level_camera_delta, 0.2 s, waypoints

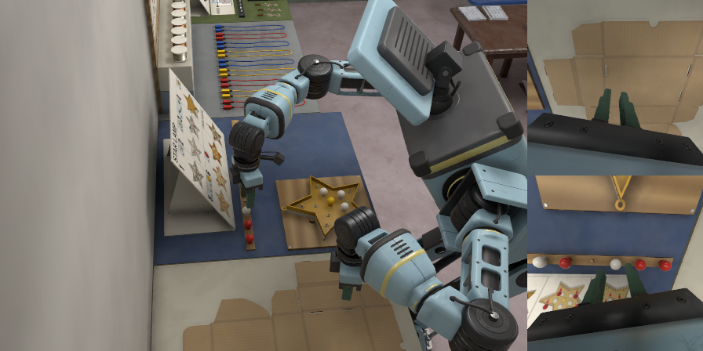R -27 1155 1191, 1 100 0, 36 0 -93, 35. L 205 1111 849, 1 100 0, -13 0 -99, 16. Base. Camera 1222, 1 67 74, 100 -1 0

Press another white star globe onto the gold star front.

R498511500500500501500 L500500500 B500500500
